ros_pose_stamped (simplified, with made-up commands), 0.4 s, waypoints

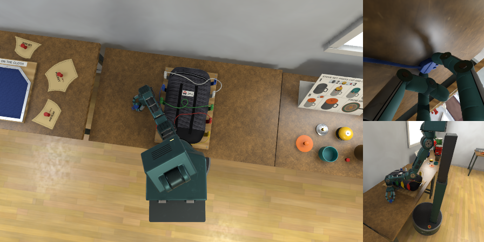R 395 282 9, -28 58 -77, -34 69 64, 36, tips 0 30 106, 22 12 156, -22 12 156. Base. Camera 104 -27 1524, 12 1 -99, 0 -100 -1
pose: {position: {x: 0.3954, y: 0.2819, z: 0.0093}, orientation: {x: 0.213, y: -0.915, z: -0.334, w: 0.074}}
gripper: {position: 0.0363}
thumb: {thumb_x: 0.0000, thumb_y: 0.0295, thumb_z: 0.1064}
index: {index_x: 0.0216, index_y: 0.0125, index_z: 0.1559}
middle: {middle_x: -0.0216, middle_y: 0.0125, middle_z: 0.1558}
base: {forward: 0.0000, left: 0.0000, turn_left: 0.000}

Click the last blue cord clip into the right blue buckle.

pose: {position: {x: 0.3958, y: 0.2826, z: 0.0189}, orientation: {x: 0.213, y: -0.916, z: -0.333, w: 0.075}}
gripper: {position: 0.0209}
thumb: {thumb_x: 0.0000, thumb_y: 0.0294, thumb_z: 0.1064}
index: {index_x: 0.0031, index_y: 0.0017, index_z: 0.1495}
middle: {middle_x: -0.0022, middle_y: 0.0008, middle_z: 0.1489}
base: {forward: 0.0002, left: 0.0000, turn_left: 0.000}
